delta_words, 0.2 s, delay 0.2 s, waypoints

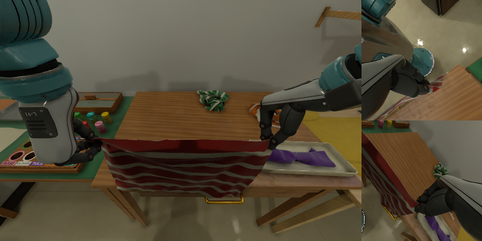R 184 218 175, 4 98 -20, -21 21 96, 0, tips 14 42 124, 22 49 125, 6 48 126. L -185 219 174, -2 84 54, -3 -55 84, 0, tips 13 -39 125, 21 -47 125, 4 -46 125. Base. Head 0 42. Camera 1309, 0 67 74, 100 0 0

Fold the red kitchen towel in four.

R down 11 away 30t505530485i497479489m498488493 L down 11 away 30 tipaway 0t506468485i497520490m502510494 B500500500 E500502
